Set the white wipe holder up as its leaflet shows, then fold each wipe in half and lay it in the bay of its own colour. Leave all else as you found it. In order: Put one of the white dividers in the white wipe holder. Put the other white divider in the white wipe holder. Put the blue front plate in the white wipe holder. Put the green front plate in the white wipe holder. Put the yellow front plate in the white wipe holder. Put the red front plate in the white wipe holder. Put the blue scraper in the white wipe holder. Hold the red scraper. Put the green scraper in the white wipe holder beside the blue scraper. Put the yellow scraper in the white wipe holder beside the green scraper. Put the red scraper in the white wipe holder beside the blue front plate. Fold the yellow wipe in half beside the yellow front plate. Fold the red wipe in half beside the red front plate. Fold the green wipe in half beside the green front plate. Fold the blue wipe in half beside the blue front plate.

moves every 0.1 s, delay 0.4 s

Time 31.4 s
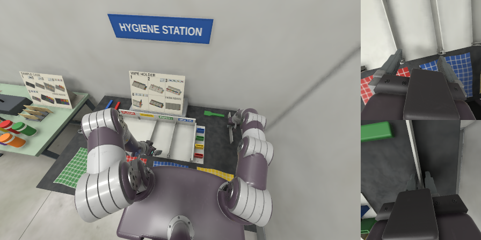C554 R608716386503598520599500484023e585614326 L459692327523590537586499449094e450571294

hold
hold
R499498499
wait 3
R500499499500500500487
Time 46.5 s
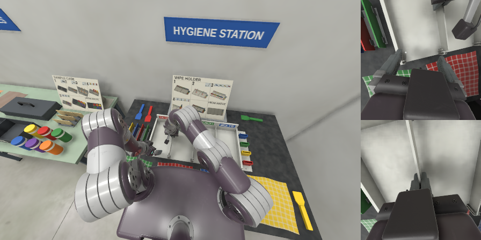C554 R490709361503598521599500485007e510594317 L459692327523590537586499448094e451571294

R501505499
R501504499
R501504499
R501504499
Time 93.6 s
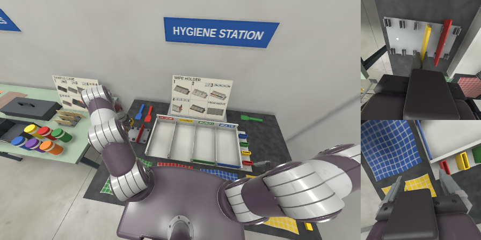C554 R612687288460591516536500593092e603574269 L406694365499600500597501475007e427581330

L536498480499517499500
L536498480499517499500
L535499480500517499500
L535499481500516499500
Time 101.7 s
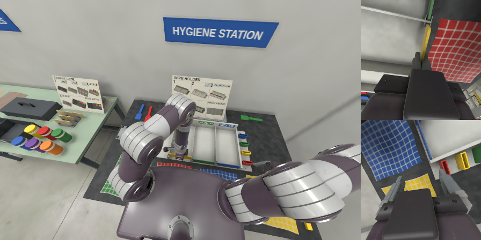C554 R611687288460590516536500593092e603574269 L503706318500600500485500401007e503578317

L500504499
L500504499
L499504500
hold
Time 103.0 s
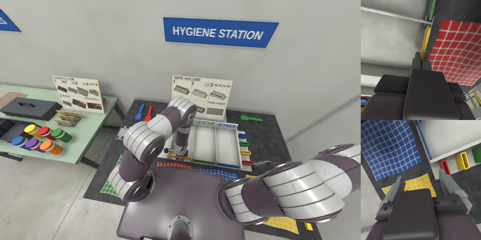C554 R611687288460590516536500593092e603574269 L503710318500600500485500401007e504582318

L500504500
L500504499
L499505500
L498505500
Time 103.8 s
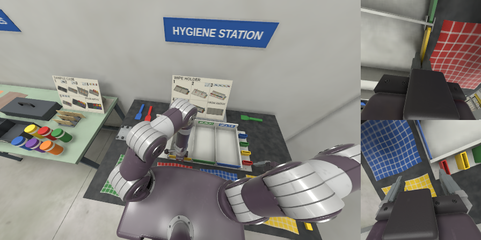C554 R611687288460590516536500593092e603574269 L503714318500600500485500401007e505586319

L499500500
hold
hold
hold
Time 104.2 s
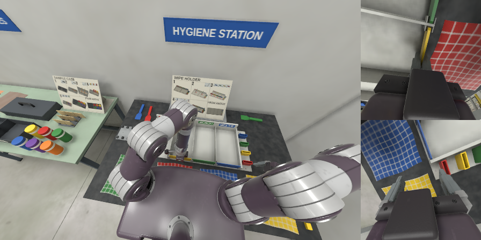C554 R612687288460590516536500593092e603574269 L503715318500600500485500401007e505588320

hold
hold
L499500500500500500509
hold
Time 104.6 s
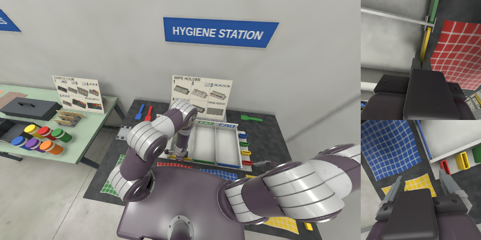C554 R611687288460590516536500593092e603574269 L503715318500600500485500401007e505588319

L499499500500500500512
hold
L499496499500500500505
L499489498
L499480499
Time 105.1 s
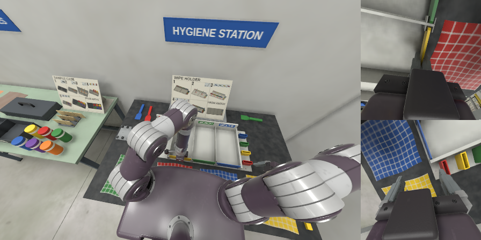C554 R611687288460590516536500593092e603574269 L503715318500600500485500401008e505588319

L498473500
L496469501500499500500
L490470504500495500500
L484475509500491500500
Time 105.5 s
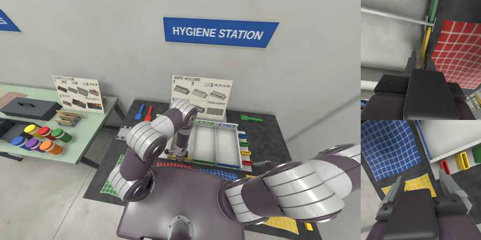C554 R611687288460590516536500593092e603574269 L503713318500600500485500401025e505586318

L477480513500487500500
L473483516500484500500
L471485517499483500500
L471487517500483500500
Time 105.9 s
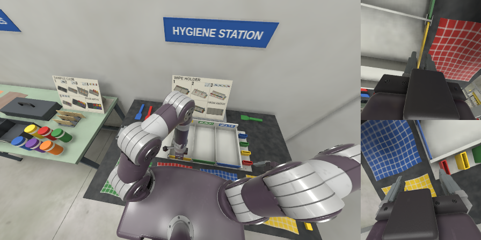C554 R611687288460590516536500593092e603574269 L501701319500600500488500401025e500574316

L470491517500482500500
L469496517500482500500
L468500518500483500500
L467503518500483500500
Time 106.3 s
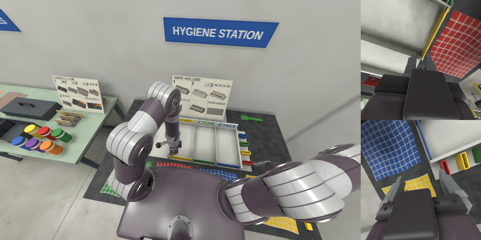C554 R612687288460590516536500593092e603574269 L491693325500600500509500400025e488566318

L467503518500483500500
L467503518500483500500
L467502518500482500500
L466502519500482501500
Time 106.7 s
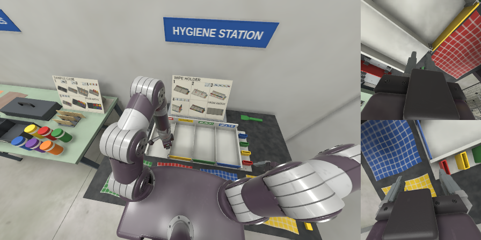C554 R612687288460590516536500593092e603574269 L479691333500600500533500406025e476565322

L467503519501483501500
L467503518501483501500
L467502519500482500500
L467502519500482500500
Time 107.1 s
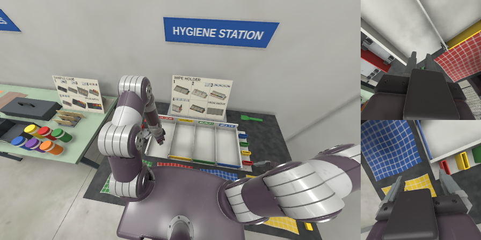C554 R612687288460590516536500593092e603574269 L466692340501600499556499417025e465566326

L467502519500483501500
L467502518501483501500
L467502518501483501500
L467502518500483501500
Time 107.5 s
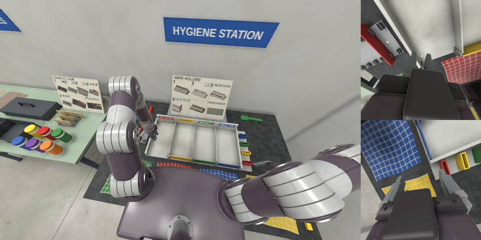C554 R612687288460590516536500593092e603574269 L452693348501600499575499433025e455569329

L467502519500483501500
L468503519500483500500
L471505517501484500500
L475508515501486501500
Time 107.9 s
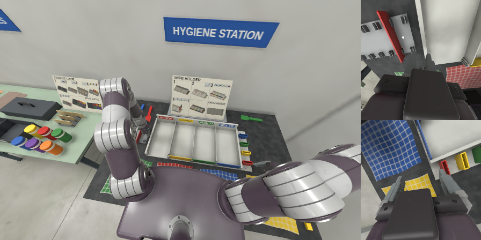C554 R612687288460590516536500593092e603574269 L441694355501600500587499451025e446572331

L484514510501491501500
L492521506500496501500
L497524503
L500524501
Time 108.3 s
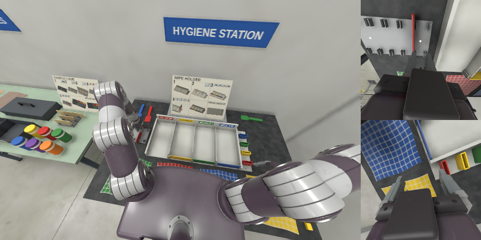C554 R612687288460590516536500593092e603574268 L426696363501600499597499476025e438577332

L500523499501500500500
L500522499
L500517499
L500512499
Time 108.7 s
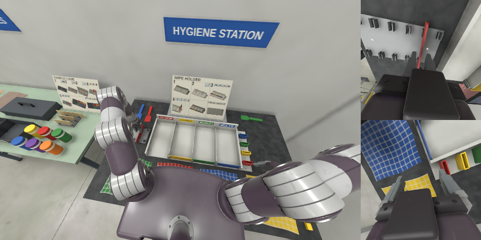C554 R612687288460590516536500593092e603574268 L421704367500600499599499485025e435586335

L500506499
hold
hold
hold
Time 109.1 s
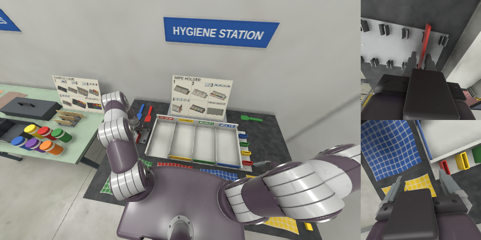C554 R612687287460590516536500593092e603574268 L422714367500600499599499485025e434594337

hold
L500499499500500500487
hold
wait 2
L499499500500500500488
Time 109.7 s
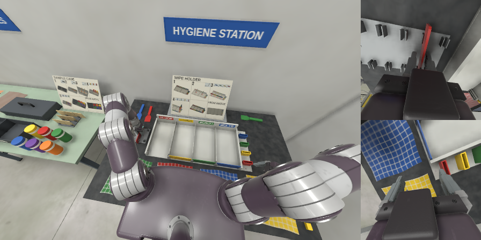C554 R612687287460590516536500593092e603574268 L422715367500600500599500485025e434596338

hold
hold
hold
hold
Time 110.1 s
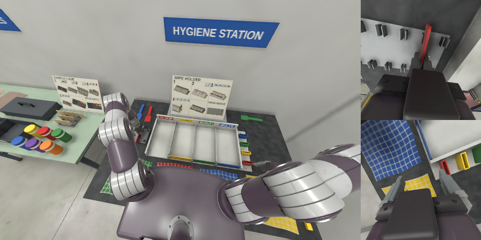C554 R612687287460590516536500593092e603574268 L422715367500600500599500485012e434596338

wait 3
L500496499
L500492499
L500486499
L500481498
L500474497
L501468496500500500500
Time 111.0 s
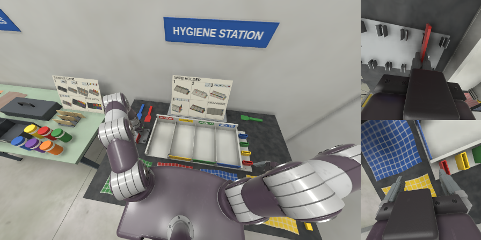C554 R612687287460590516536500593092e603574268 L422715367500600500599500485007e434595337

L503466494500502500500
L505468492500504500500
L506477489500507500500
L507487488500511500500
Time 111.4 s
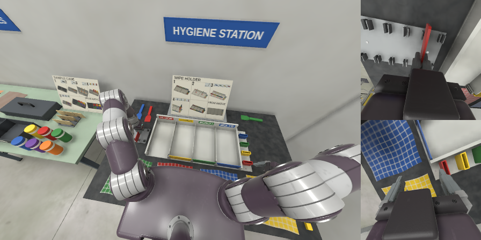C554 R612687287460591516536500593092e603574268 L422707366500600500599500485007e435588336

L508495487500514500500
L509499486499516500500
L509500486499516499500
L509500486500516499500
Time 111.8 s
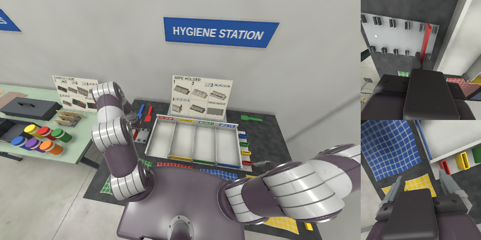C554 R612687288460590516536500593092e603574269 L423695364500600501598501479007e437576332

L509501485500516500500
L509501485500516500500
L509500486500516500500
L509501486500516500500
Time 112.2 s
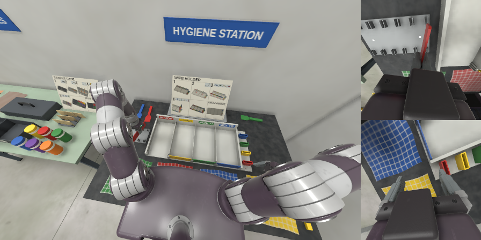C554 R612687288460591516536500593092e603574269 L427694359500600500591500458007e439573330

L509501486500516500500
L508501486500516500500
L508501486500516500500
L509500486500516499500
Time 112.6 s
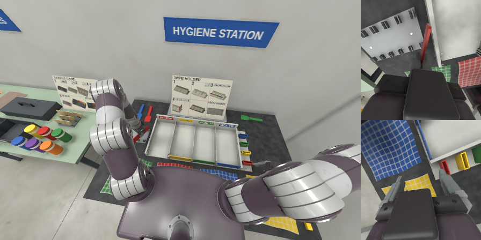C554 R612687288460590516536500593092e603574269 L431694353500600501578500438007e441572329

L509500486500516499500
L509501486499515500500
L509501486500515500500
L509501486500516500500
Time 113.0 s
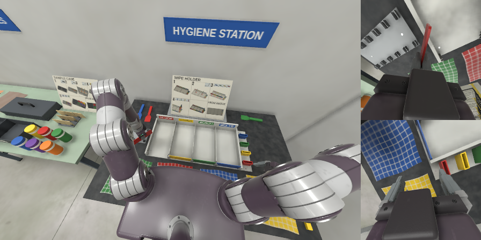C554 R612687288460590516536500593092e603574269 L435695347500600501562501421007e442571328

L508501486500516500500
L509501486500516500500
L509501486500516500500
L509500486500516500500
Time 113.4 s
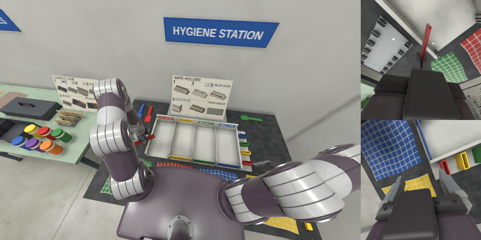C554 R612687288460590516536500593092e603574269 L439696342500600500542500409007e444570327

L508500486500516499500
L508501485500516500500
L508501486500515500500
L508501488500514500500
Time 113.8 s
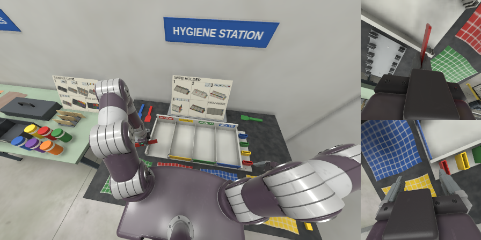C554 R612687288460590516536500593092e603574269 L443696337500600500519500402007e447570326

L506500490500510500500
L503500493500507500500
L501500497
hold
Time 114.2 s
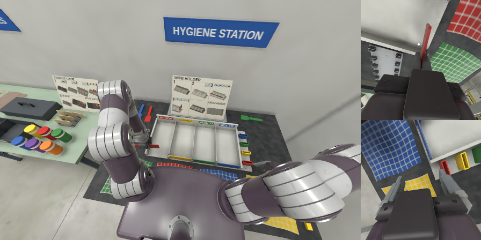C554 R612687288460590516536500593092e603574269 L447697332500600501499501400007e449570324

hold
hold
L504501497
L510503494
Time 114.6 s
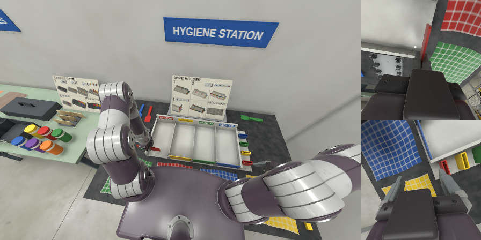C554 R612687288460590516536500593092e603574269 L449697329500600501485501401007e451570323

L517504492
L521506490
L522507490
L520507491499500500500
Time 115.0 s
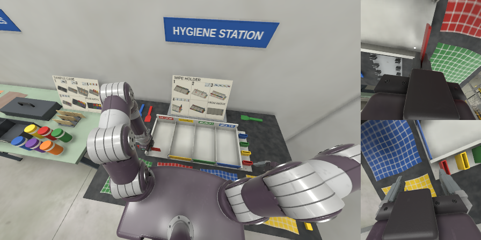C554 R612687288460590516536500593092e603574269 L451698328500600500485500401007e451570323

L513507494
L506508497500500499500
L502507498
L500504499
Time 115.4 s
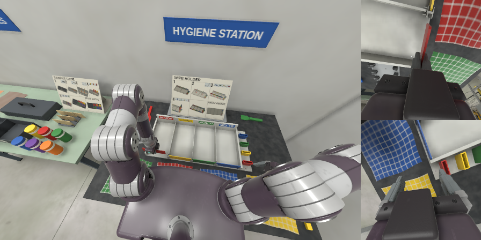C554 R612687288460590516536500593092e603574269 L459700324499600500485500401007e459573324

hold
hold
L499500499
hold
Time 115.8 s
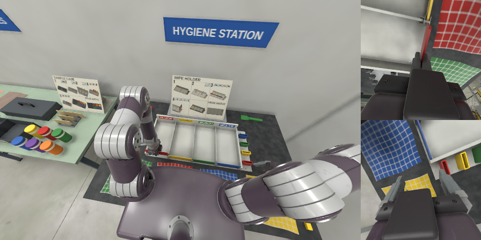C554 R612687288460590516536500593092e603574269 L462703323500600500485500401007e463576326

hold
L499501500
L499502500
L499503500
L499504500
L500504499
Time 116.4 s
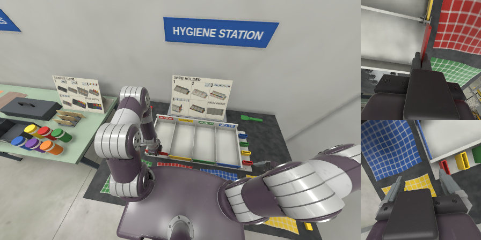C554 R612687288460590516536500593092e603574269 L462704323500600500485500401007e463576326

L500504499
L499504499
L499504500
L499504500
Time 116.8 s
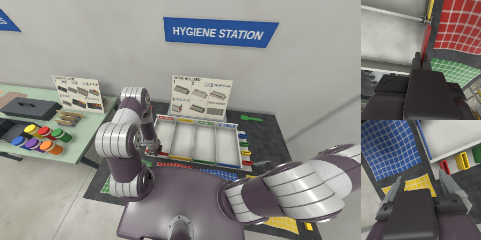C554 R612687288460590516536500593092e603574269 L462705323500600500485500401007e463578327

L499504499
L499504499
L500503499
hold
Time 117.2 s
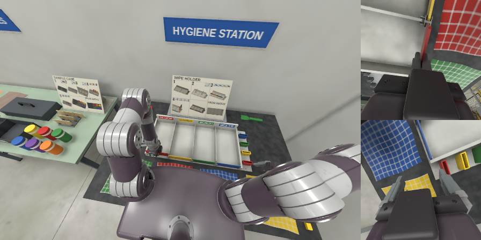C554 R612687288460590516536500593092e603574269 L462707324500600500485500401007e463580328

L499500500
hold
hold
hold
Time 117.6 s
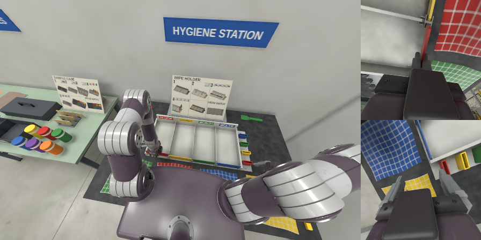C554 R612687288460590516536500593092e603574269 L462709323500600500485500401007e463582328

L500501499
L500503499
L499505499
L499505499
L499505499
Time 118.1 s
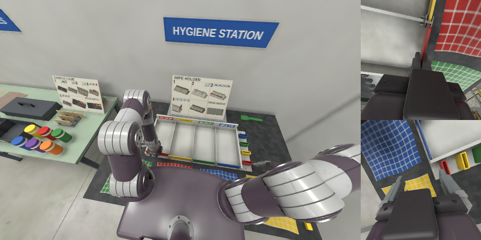C554 R612687288460590516536500593092e603574269 L462709324500600500485500401007e463582328

L499505500
L499505500
L499505499
L500505499
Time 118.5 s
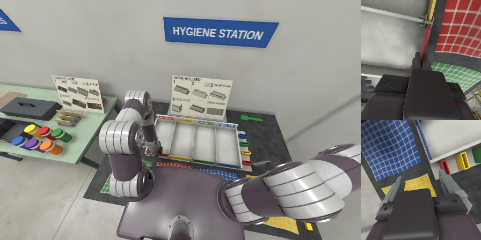C554 R612687288460590516536500593092e603574269 L462711323500600500485500401007e463584329

L500505499
L499505499
L499505499
L499506499
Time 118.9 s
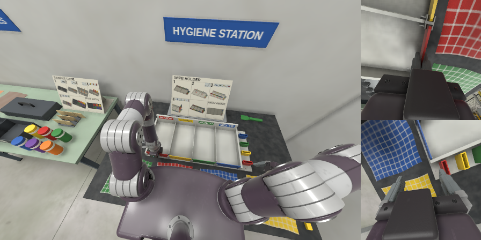C554 R612687288460590516536500593092e603574269 L462714323500600500485500401007e463587330

L499500500500500500500
hold
L499500500
hold
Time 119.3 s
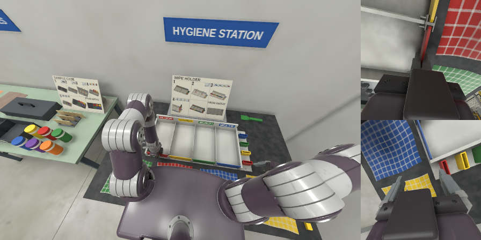C554 R612687288460590516536500593092e603574269 L462715324499600500485500401007e463588331

hold
hold
L499500499500500500508
hold
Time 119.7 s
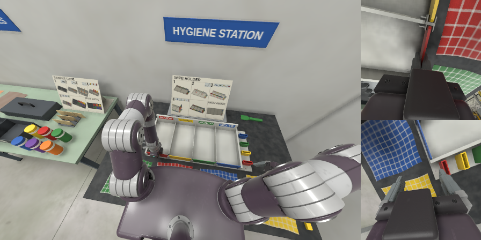C554 R612687288460590516536500593092e603574269 L462715323499600500485500401007e463588330

L499500499500500499511
L499499499
L499498499500500500507
L500492499
L500484499
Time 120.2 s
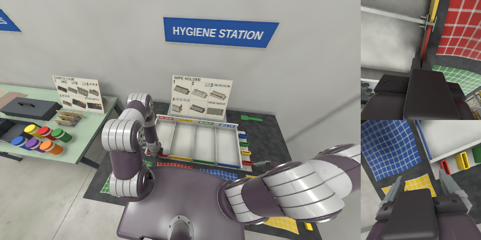C554 R612687288460590516536500593092e603574269 L462715323499600500485500401019e463588330

L499476500
L499471500500499500503
L498472501500497500500
L497478503500493500500
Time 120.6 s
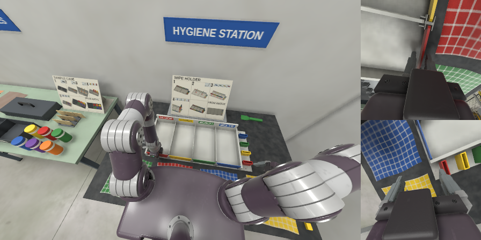C554 R612687288460590516536500593092e603574269 L462713323500600500485500401026e463587330

L497486506500489499500
L496492508500486499503
L496495509500484499500
L496495509501483499500
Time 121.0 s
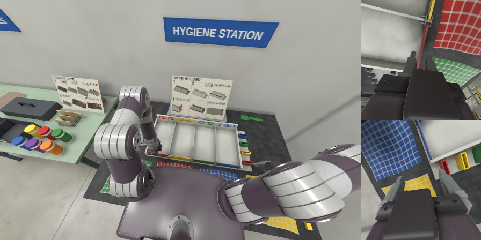C554 R612687288460590516536500593092e603574269 L462702324500600500488500401029e463576326

L496495508501484500500
L495495508500484500503
L495496509500484499500
L496496509501483499500
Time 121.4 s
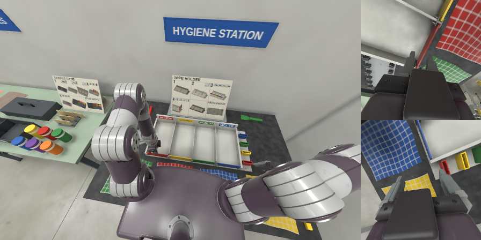C554 R612687288460590516536500593092e603574269 L461699327501600501509501400032e461571324

L496496510501483499500
L496495509501484499503
L496495508501484500500
L496495509501484500500
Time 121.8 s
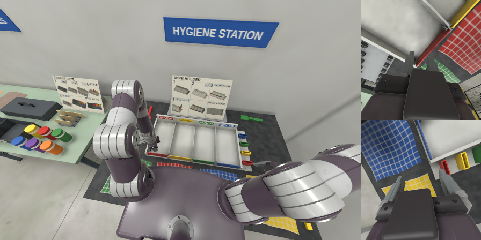C554 R612687288460590516536500593092e603574269 L459697331502600502533501406035e459570326

L496495509501484499500
L495496508501483499503
L495496509501483499500
L496496509500484499500
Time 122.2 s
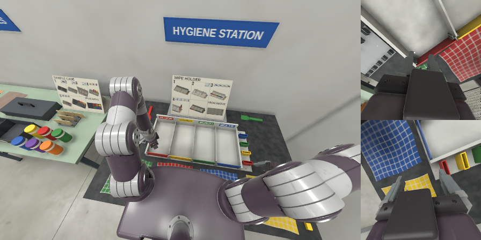C554 R612687288460590516536500593092e603574269 L458695334502600503552502415038e458568327

L496495509500484499500
L495495509501484500503
L495495509501484500500
L496495509501484499500
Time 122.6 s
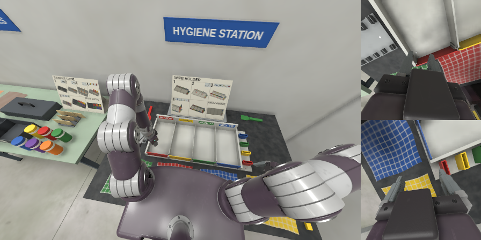C554 R612687288460590516536500593092e603574269 L456693339502600505573502432041e456566329

L496496508501484499500
L496496509501483499503
L495495509501483500500
L495495508501484500500
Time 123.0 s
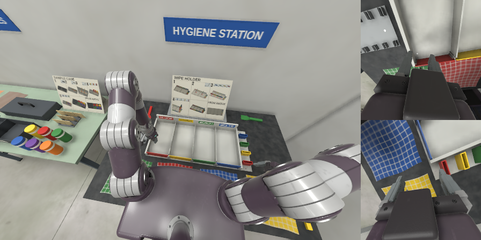C554 R612687288460590516536500593092e603574269 L454691343501600506587502451044e455565331

L495495509501484499500
L496495509501484499503
L496496507500487499500
L497497504500493499500
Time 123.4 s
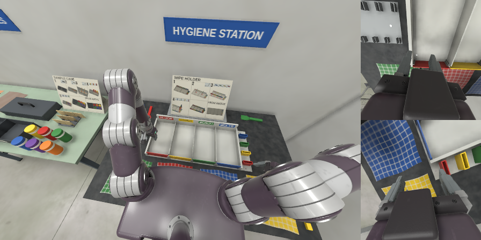C554 R612687288460590516536500593092e603574268 L452690347501600507597501474047e454564332

hold
hold
hold
hold
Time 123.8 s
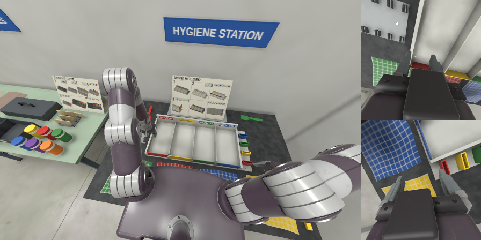C554 R612687288460590516536500593092e603574269 L451688350499600508600501495050e454563332

hold
L500499499
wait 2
L499499499500500500500
B499504496
